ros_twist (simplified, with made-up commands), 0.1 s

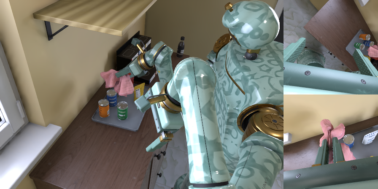R 532 -130 1050, 76 -18 -62, -30 -95 -9, 10. L 403 258 1159, 40 -18 -90, 29 -91 30, 110. Base. Camera 407 684 1609, 3 -78 -63, -100 -8 5

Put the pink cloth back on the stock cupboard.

right_twist: {linear: {x: 0.011, y: 0.232, z: -0.056}, angular: {x: -0.03, y: 0.03, z: 0.44}}
right_gripper: {position: 0.006}
left_twist: {linear: {x: 0.000, y: 0.000, z: 0.000}, angular: {x: 0.00, y: 0.00, z: 0.00}}
left_gripper: {position: 0.110}
cmd_vel: {linear: {x: 0.000, y: 0.000}, angular: {z: 0.00}}
